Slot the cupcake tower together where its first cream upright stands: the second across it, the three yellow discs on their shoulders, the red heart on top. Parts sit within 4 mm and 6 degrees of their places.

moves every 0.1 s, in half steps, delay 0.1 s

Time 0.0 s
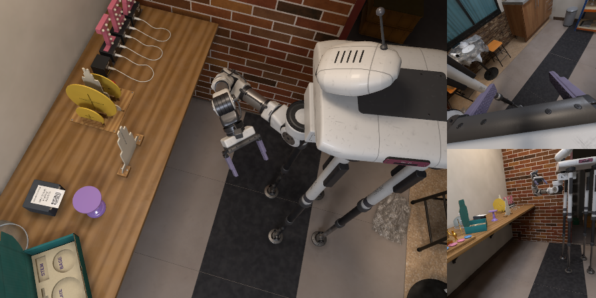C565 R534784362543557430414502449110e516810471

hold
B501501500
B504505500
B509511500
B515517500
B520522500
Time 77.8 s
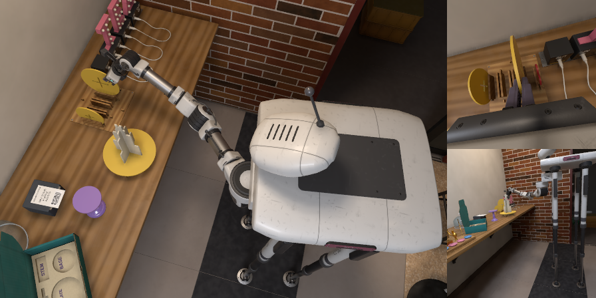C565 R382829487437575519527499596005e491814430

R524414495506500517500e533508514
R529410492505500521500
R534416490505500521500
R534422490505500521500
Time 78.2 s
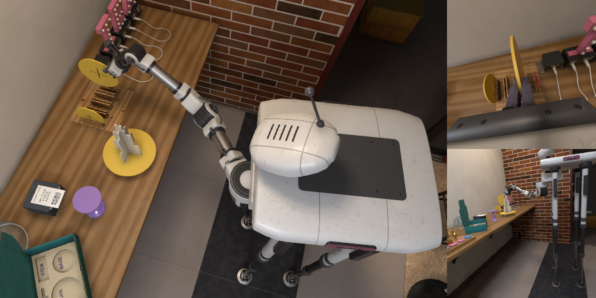C565 R387811486428566522527498596005e498816433

R529440492505498515500
R520460494503498511500
R508482497
hold
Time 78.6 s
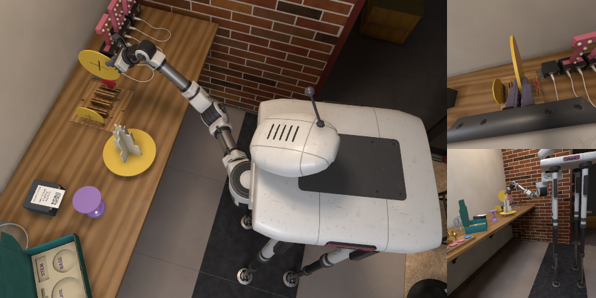C565 R392801484422558522526498596005e503817434

hold
R500496500494500500500
R501490499487500502500
R503482497479498505500
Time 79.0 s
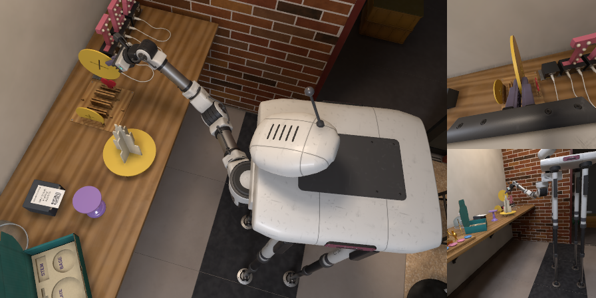C565 R392800484422559521526501596005e502816434

R505478491472496507500
R508472483466496507500
R510470474463496507500
R513466466463496507500
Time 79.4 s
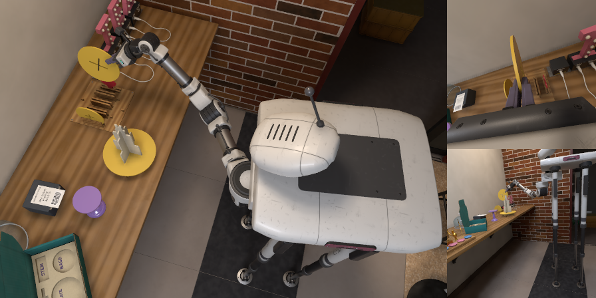C565 R393795482419559507524521595005e501813434

R515466457462494506500
R517468450462494506500
R519470444463496507500
R523474440463496507500
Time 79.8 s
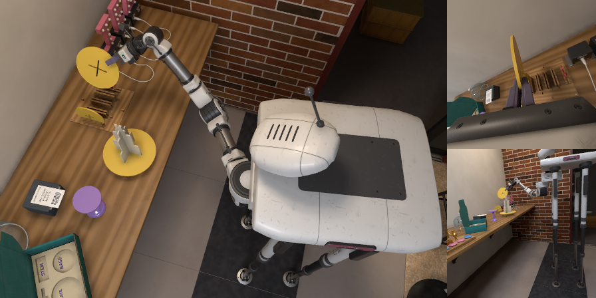C565 R396789473417555489520546586005e501813434

R526476434463494507500
R529480431462494506500e505542494
R530484427462494506500e505550491
R533490421462494506500e507560487
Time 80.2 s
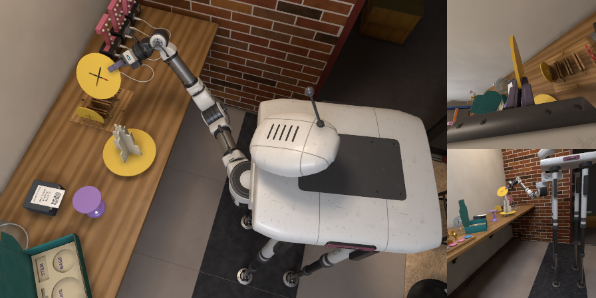C565 R402784459415546474515568572005e503821433

R534494420462494508500e511566485
R535502418462494508500
R537508419462494506500
R538516421462494506500
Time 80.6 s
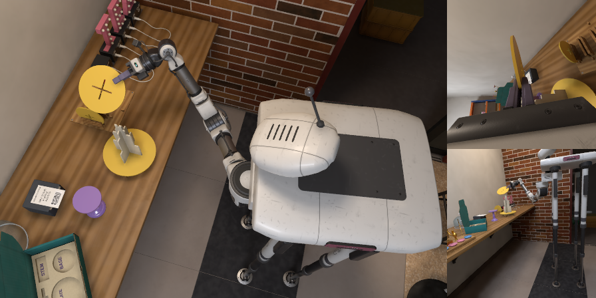C565 R408783445415535461509583555005e505832431

R538524424462494506500
R536534429462494506500
R533540438462494506500
R528544450465494505500
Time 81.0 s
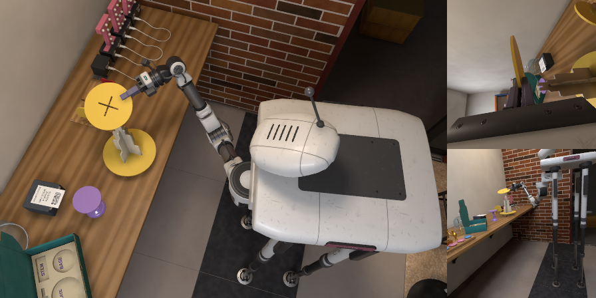C565 R417789428416519450504596528005e509853422

R523544461468494505500
R513540474472496504500
R508534486477496504500
R504524493485498502500
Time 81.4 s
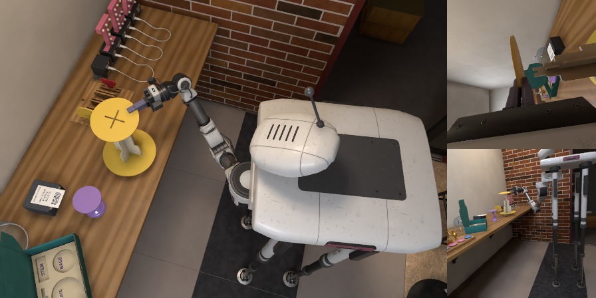C565 R421796421417506445501600509005e512863414

R503514497490498502500
R501506499
hold
hold
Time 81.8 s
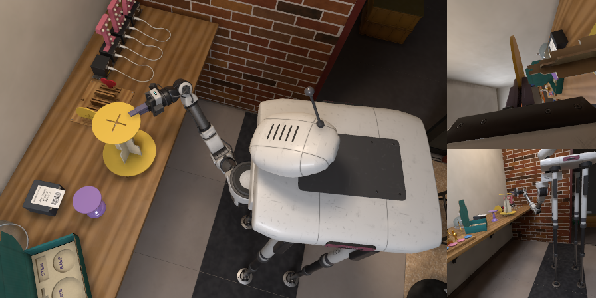C565 R421800420418500443500600501005e512867410

hold
R500510500
R500522500
R500522500
R500514500
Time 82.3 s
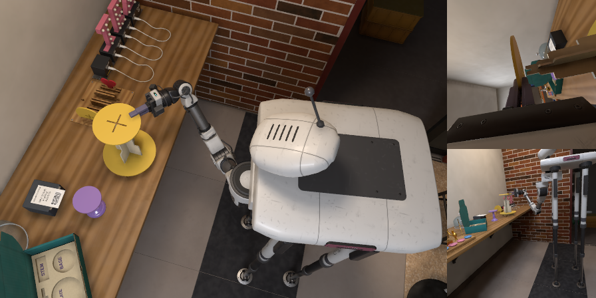C565 R421803420418500443500600501005e513869408

R498508496
R497506492
R498502496
R502502504
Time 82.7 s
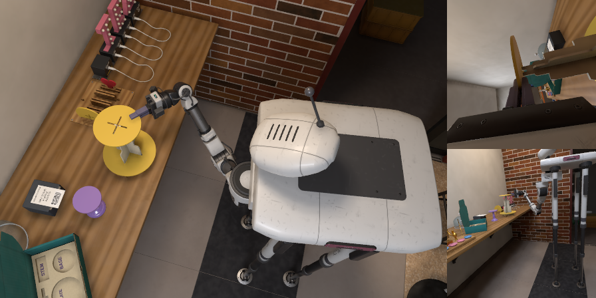C565 R421804420418500443500600501005e513869408

R505502513
R503500514
R500500503
R497502492
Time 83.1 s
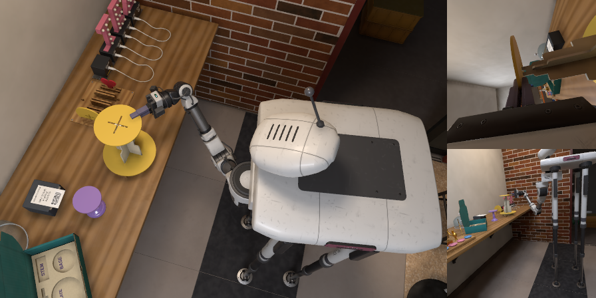C565 R422804421418500443500600501005e513869408

R498504490
R500506497
R501514501
R500522503
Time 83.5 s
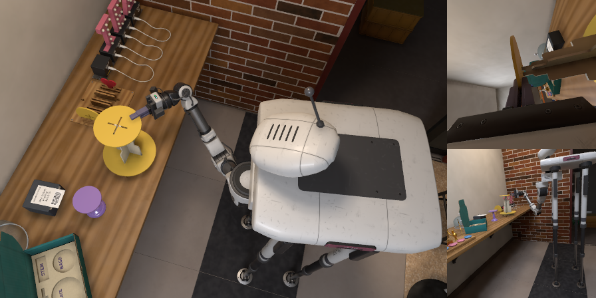C565 R421805420418500443500600501005e514870407

R500526500
R500526500
R500520500
R499514501
